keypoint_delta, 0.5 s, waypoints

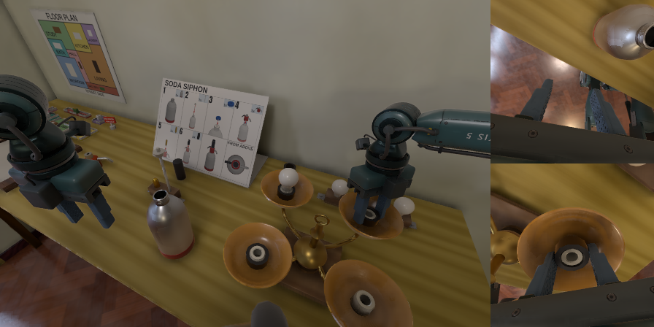R 272 390 301, 5 98 -17, 96 0 27, 44. L -274 319 240, 0 100 0, 98 0 -17, 54. Base. Camera 528, 0 63 77, 100 0 0

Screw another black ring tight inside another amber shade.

R523501493479499582428500453 L500500500 B500500500
